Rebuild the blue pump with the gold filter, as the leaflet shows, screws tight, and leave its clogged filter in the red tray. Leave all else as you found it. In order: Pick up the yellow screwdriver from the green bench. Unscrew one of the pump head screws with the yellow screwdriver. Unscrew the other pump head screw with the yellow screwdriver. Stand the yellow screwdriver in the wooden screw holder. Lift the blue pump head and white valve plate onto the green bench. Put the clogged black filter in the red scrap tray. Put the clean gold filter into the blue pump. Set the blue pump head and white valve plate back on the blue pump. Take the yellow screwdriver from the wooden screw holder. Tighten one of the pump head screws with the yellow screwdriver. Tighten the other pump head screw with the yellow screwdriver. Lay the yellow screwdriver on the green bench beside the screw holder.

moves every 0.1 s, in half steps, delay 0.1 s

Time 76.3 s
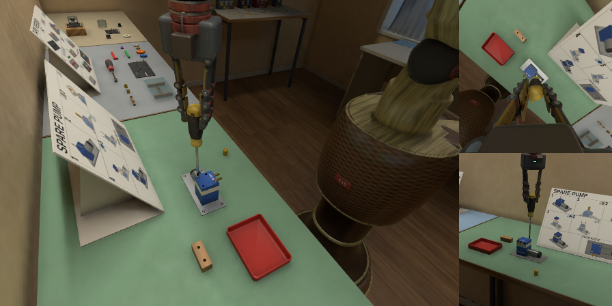C540 R487565357500600501400500503031e580459388

R502498502502374500500
R502498502502374500500
R502498502502374502500
R502498504500374502500
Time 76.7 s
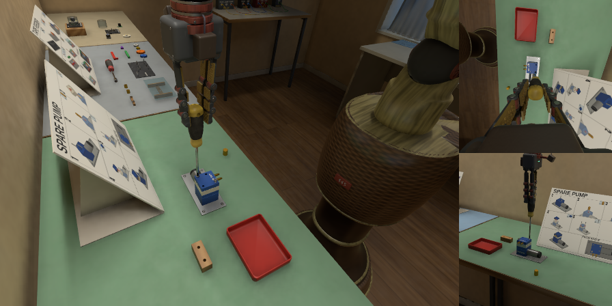C540 R487565357499600501434500425031e580458388

R502498504500384502500
R502492502502424502500
R502486500502476502500
R502484500502544502500
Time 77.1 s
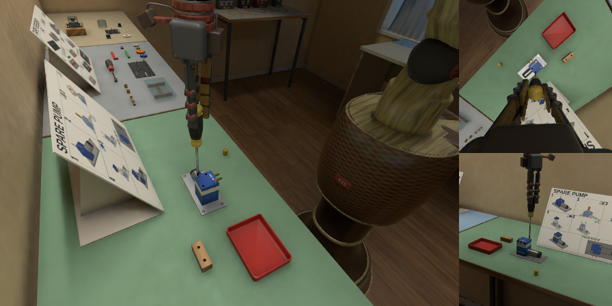C540 R487564358499600500482500402031e581458388

R502488502500596500500
R502494502500624500500
R502498502500628500500
R502498500500628500500
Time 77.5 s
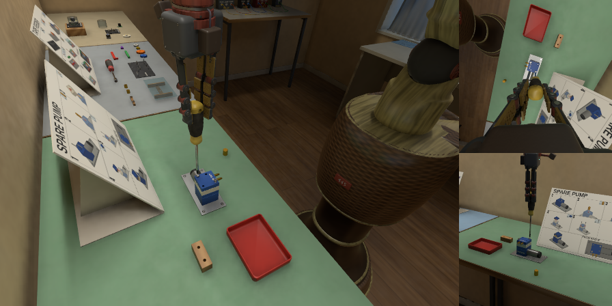C540 R487563358499600502419500441031e581458388

R502496500500628500500
R502494502500630500500
R502496502500630500500
R502496502500628500500
